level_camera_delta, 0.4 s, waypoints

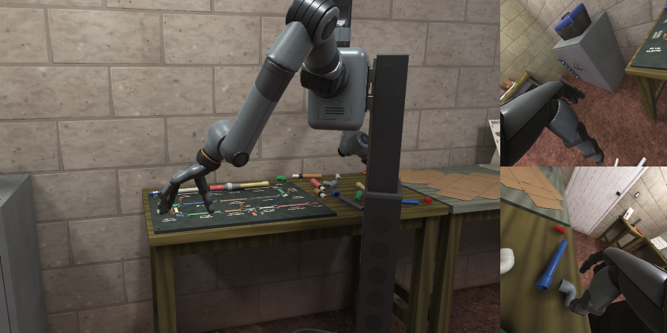R 526 473 1593, 1 100 0, 95 -1 -32, 36, tips 17 10 124, 27 82 125, 6 44 75, -13 40 67. L -162 362 1067, 0 100 -1, 99 0 -15, 96, tips 17 13 122, 29 -106 123, 6 -107 125, -18 -107 121. Base. Camera 543, 0 23 97, 100 0 0

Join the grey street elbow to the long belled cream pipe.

R502503499500501500499t500500499i500500500m500500500r500500500 L500500500 B500500500
